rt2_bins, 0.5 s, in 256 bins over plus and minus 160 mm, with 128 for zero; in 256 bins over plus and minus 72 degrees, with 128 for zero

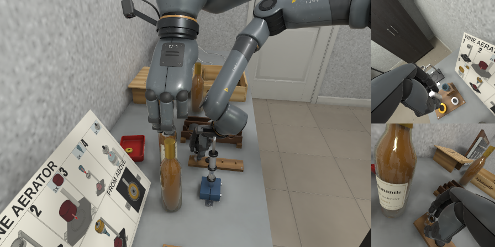R 535 -252 48, 22 7 -97, 29 -96 0, 29, tips 17 24 124, 26 70 124, 6 70 125, -13 40 67. L 615 60 375, -2 -17 -98, -13 -98 17, 11, tips 16 -32 123, 25 -60 125, 6 -60 124, -14 -43 56. Camera 586 443 616, -1 -84 -54, -100 1 1

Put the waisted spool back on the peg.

0 128 128 128 128 128 128 221 128 132 128 128 124 128 128 122 128 128 128 128 128 128 128 128 128 128 255 128 128 128 128 128 128 128 128 128 128 128 128
